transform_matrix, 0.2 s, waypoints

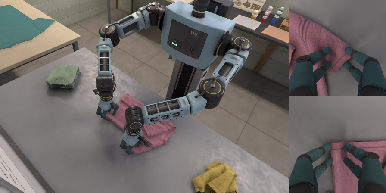R 540 -123 19, 0 0 -100, -100 0 0, 26, tips 18 -21 131, 19 21 131, -19 21 131, -19 -21 131. L 587 88 19, 0 0 -100, 100 1 0, 28, tips 19 22 131, 19 -22 131, -19 -22 131, -19 23 131. Base. Camera 888 328 787, -56 -38 -74, -64 77 9
right matrix: 0.002 -1.000 0.001 0.540 -1.000 -0.002 0.001 -0.123 -0.001 -0.001 -1.000 0.019; gripper: 0.026; thumb: 0.018 -0.021 0.131; index: 0.019 0.021 0.131; middle: -0.019 0.021 0.131; ring: -0.019 -0.021 0.131
left matrix: -0.009 1.000 0.004 0.587 1.000 0.009 0.001 0.088 0.001 0.004 -1.000 0.019; gripper: 0.028; thumb: 0.019 0.022 0.131; index: 0.019 -0.022 0.131; middle: -0.019 -0.022 0.131; ring: -0.019 0.023 0.131
base: 0.000 0.000 0.000

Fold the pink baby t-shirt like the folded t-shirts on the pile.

right matrix: 0.001 -1.000 0.012 0.540 -1.000 -0.001 0.003 -0.123 -0.003 -0.012 -1.000 0.015
left matrix: 0.000 1.000 0.011 0.587 1.000 0.000 0.001 0.088 0.001 0.011 -1.000 0.015; gripper: 0.029; index: 0.019 -0.023 0.131; ring: -0.019 0.023 0.132
base: 0.001 0.000 -0.001
